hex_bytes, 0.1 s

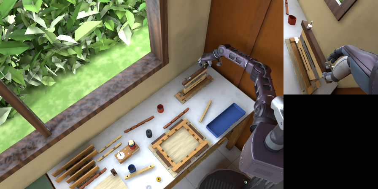R 272 1387 1056, 0 100 0, -93 0 36, 36, tips 13 15 104, 20 63 105, 5 63 105, -8 34 55, -18 33 50. Base. Camera 2397, -9 85 53, 99 10 0

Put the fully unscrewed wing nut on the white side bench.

800800800800800800C787F380080080D7C07E68007DA7CD800800800800800800800800800
